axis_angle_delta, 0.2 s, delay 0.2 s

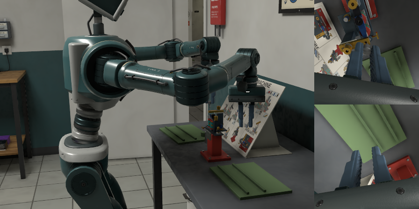R 469 -287 1038, 0 -1 -100, -95 32 0, 18. L 432 -31 1064, 0 1 -100, -86 51 0, 13. Base. Camera -25 -1442 1379, 17 96 -22, 98 -18 -3

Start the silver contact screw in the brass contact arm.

right position: 0.0 0.1 0.0
left position: 0.0 -0.1 -0.4; rotation: -0.40 -0.01 0.92 1.3; gripper: 1.0
